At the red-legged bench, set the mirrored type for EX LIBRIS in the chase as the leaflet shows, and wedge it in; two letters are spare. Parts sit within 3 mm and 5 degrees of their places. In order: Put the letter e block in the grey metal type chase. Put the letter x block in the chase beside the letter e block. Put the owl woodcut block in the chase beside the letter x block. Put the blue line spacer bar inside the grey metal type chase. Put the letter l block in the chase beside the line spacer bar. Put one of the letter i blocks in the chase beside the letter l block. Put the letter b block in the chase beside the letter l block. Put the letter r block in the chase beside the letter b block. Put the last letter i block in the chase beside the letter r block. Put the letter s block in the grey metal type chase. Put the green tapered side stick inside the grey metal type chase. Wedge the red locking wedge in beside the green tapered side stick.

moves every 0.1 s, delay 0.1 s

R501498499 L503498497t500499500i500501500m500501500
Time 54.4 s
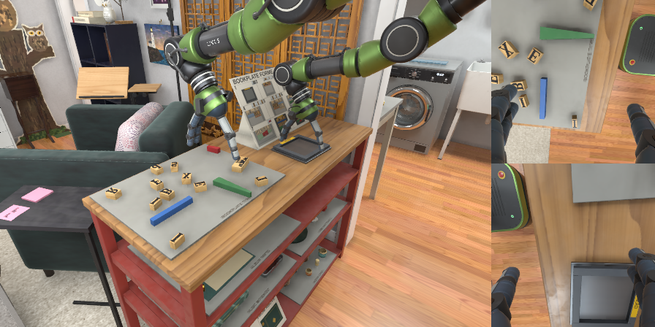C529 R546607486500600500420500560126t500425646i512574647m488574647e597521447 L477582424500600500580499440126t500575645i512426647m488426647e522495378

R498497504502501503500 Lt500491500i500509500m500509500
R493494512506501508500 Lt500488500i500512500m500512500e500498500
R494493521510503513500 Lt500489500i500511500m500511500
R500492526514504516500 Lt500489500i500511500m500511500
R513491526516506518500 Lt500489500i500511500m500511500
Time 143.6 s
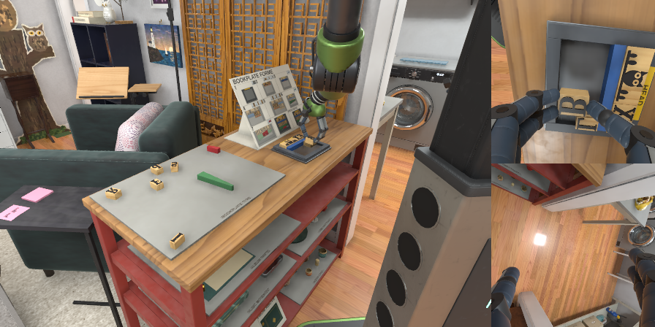C529 R669578488514579560518438577126t500425646i512574647m488574647e645541386 L562617519501600498428503569031t500524644i512476646m488476646e550535429

hold
L499500500500500499500
hold
Lt500488497
hold
L498499499
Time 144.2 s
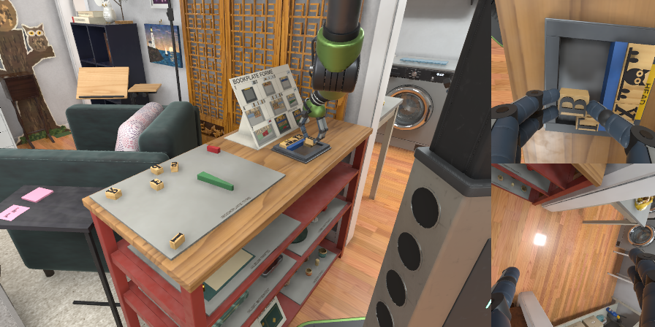C529 R669578488514579560518438576126t500425646i512574647m488574647e645541386 L562617519502600498428503569031t500524645i512476646m488476646e550535429

L497501499501500500500
L497505499
L498510499t500489497
L500513500
L501514501i500509498m500510497
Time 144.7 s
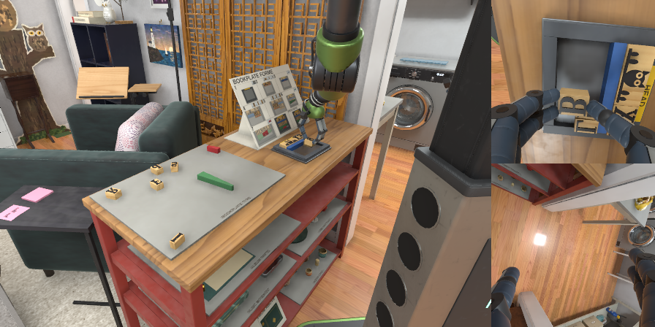C529 R669578488514579560518438576126t500425646i512574647m488574647e645541386 L561619519502600498428503569031t500524645i512476646m488476646e550535429

L503512502
L504509502t500492498i500507498m500508498
L503505502t500497499i500503499m500503499
L502502501t500501500i500499500m500499500
L500501500t500502500i500498500m500498500
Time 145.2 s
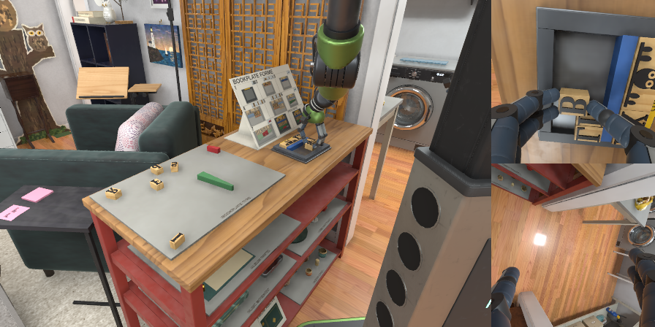C529 R669578488514579560518438577126t500425646i512574647m488574647e645541386 L562624521502600498428503569032t500525645i512476646m488476646e551533433

Lt500503500i500497500m500497500
Li500497500m500497500
Lm500497500
Lt500501500
Lt500501500i500499500
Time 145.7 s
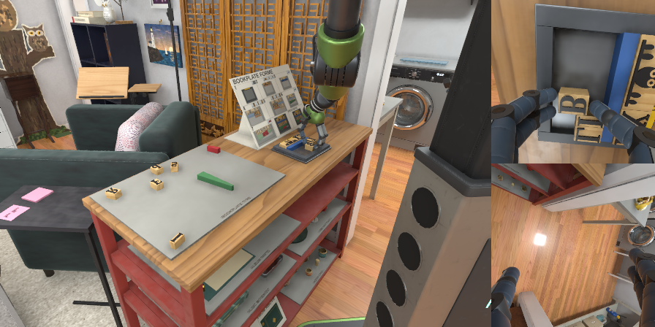C529 R669578488514579560518438577126t500425646i512574647m488574647e645541386 L562624521502600498428503569040t500529645i512472646m488472647e551533433

hold
Lt500501500
L499499499
L498499499
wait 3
L501498497504501505500
L502497495508502509500
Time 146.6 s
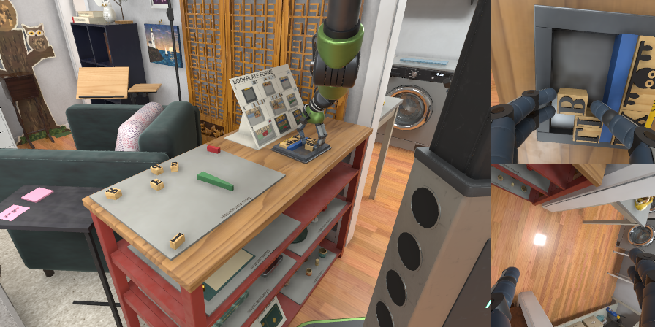C529 R669578488514579560518438576126t500425646i512574647m488574647e645541386 L562624521502600498428502569041t500530645i512472646m488471647e551533433

L501495495512502512500
L500494498513502512500
L497495502512501512500
L495497505510501510500
L492499508507500507500
